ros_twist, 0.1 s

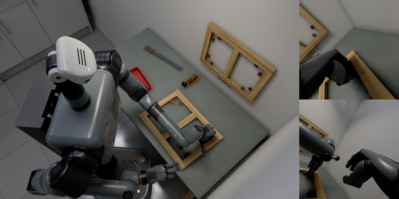R 371 -79 152, 74 35 -57, 61 1 79, 25, tips 17 26 123, 25 67 124, 6 68 124, -13 40 67. L 547 127 26, -1 3 -100, -81 -59 -1, 2, tips 17 -37 122, 24 -55 123, 6 -57 124, -14 -43 57. Base. Camera 333 -320 1226, -9 48 -87, 99 10 -5

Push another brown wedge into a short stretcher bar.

right_twist: {linear: {x: 0.000, y: 0.000, z: 0.000}, angular: {x: 0.00, y: 0.00, z: 0.00}}
right_gripper: {position: 0.025}
right_thumb: {thumb_x: 0.000, thumb_y: 0.000, thumb_z: 0.000}
right_index: {index_x: 0.000, index_y: 0.000, index_z: 0.000}
right_middle: {middle_x: 0.000, middle_y: 0.000, middle_z: 0.000}
right_ring: {ring_x: 0.000, ring_y: 0.000, ring_z: 0.000}
left_twist: {linear: {x: 0.004, y: -0.010, z: 0.004}, angular: {x: 0.00, y: 0.00, z: 0.00}}
left_gripper: {position: 0.000}
left_thumb: {thumb_x: 0.000, thumb_y: 0.000, thumb_z: 0.000}
left_index: {index_x: 0.000, index_y: 0.000, index_z: 0.000}
left_middle: {middle_x: 0.000, middle_y: 0.000, middle_z: 0.000}
left_ring: {ring_x: 0.000, ring_y: 0.000, ring_z: 0.000}
cmd_vel: {linear: {x: 0.000, y: 0.000}, angular: {z: 0.00}}
